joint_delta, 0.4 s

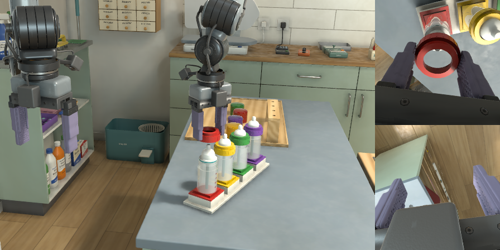R joints 1 1 30 114 0 -116 40, 369 -436 281, 0 0 -100, -94 -35 0, 94. L joints 70 2 -101 71 -72 -15 140, 445 -24 200, 0 0 -100, 31 95 0, 57. Torso joints 718. Base. Camera 1056 -884 605, -58 74 -35, 78 63 2

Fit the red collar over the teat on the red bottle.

L475486484451533496465489 B500500500
